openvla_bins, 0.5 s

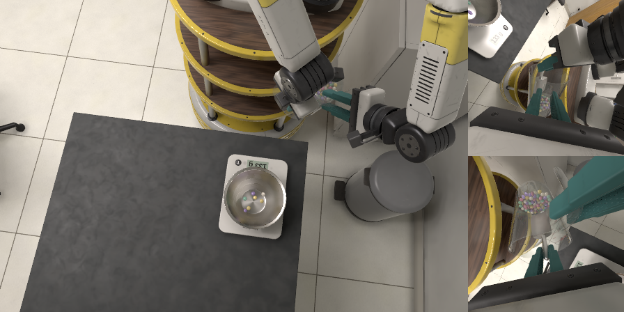R 139 -133 920, 3 5 100, 51 86 -6, 15. L 225 -132 870, -45 -38 81, -5 -89 -45, 22. Camera 1745, 1 -27 -96

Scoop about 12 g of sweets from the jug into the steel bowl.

131 128 138 169 179 114 2 120 133 123 169 178 114 1
